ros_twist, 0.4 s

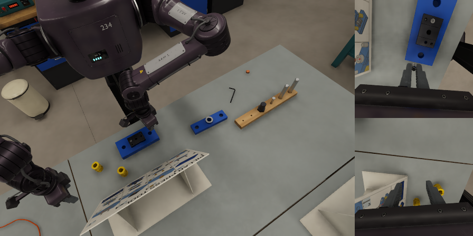R 479 -314 167, 0 0 -100, -95 -30 0, 52. L 327 31 105, 0 1 -100, -97 -24 0, 9. Base. Camera 792 17 856, -51 16 -85, 42 90 -9

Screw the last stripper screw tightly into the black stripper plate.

right_twist: {linear: {x: 0.000, y: 0.000, z: 0.000}, angular: {x: 0.00, y: 0.00, z: 0.00}}
right_gripper: {position: 0.052}
left_twist: {linear: {x: -0.035, y: -0.123, z: -0.063}, angular: {x: 0.01, y: 0.00, z: 0.06}}
left_gripper: {position: 0.000}
cmd_vel: {linear: {x: 0.000, y: 0.000}, angular: {z: 0.000}}
